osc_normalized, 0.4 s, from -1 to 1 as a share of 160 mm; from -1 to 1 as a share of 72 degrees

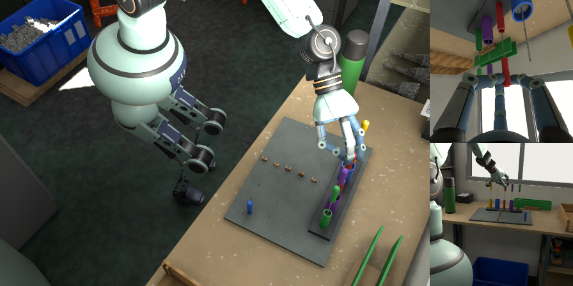R 590 -368 188, 42 -60 -68, 89 14 44, 9, tips 0 -2 140, 6 23 146, -11 2 146. Base. Camera 498 -890 905, -23 55 -80, 96 28 -8

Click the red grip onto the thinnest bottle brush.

[0.000, 0.000, 0.000, 0.000, 0.000, 0.000, 0.54, 0.000, -0.121, 0.036, 0.076, -0.030, 0.008, -0.060, 0.052, 0.010, 0.000, 0.000, 0.000]
